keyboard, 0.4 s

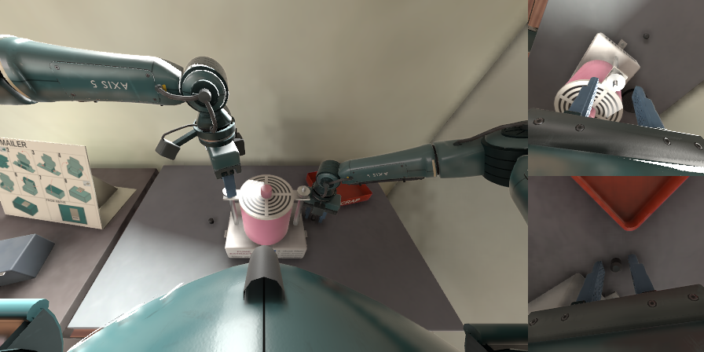R 175 541 327, 0 100 -1, 94 -1 -35, 36. L -84 300 270, 0 100 0, -40 0 92, 52. Base. Head 0 46. Camera 557, 0 72 70, 100 0 0

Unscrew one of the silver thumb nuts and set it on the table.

L> f26 e1 x40
